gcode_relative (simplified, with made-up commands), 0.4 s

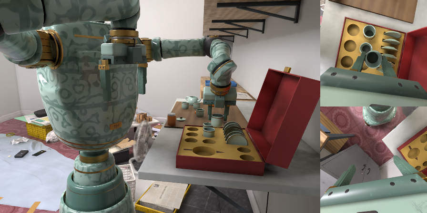R 384 -156 260, 0 0 -100, 0 100 0, 110. L 465 230 126, -19 38 -91, 88 47 1, 45. Base. Camera 823 -562 362, -61 76 -23, 78 63 1

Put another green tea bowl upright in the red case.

T2 G91 G1 X-5.1 Y-41.9 Z-31.3 A-0.6 B-0.7 C0.6 S34.5
